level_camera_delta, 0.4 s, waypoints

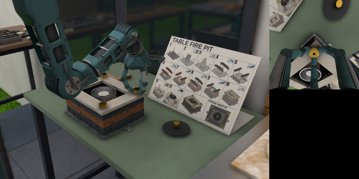R 4 472 980, 0 100 0, -52 0 -85, 30, tips 0 -23 149, 20 12 151, -20 12 151. Base. Camera 603, -1 44 90, 100 2 0

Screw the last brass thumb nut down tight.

R500501499500431500499t500500500i500500500m501500500 B500500500
